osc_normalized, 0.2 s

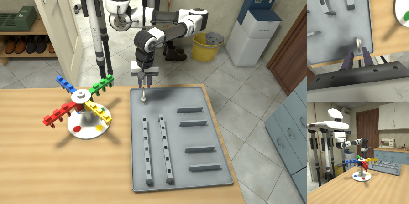R 546 92 122, 1 0 -100, -1 -100 0, 28. Base. Camera 1158 36 761, -62 11 -78, 10 99 5

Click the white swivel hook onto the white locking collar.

[-0.003, -0.017, -0.075, 0.000, 0.000, 0.000, 0.49, 0.000, 0.000, 0.000]
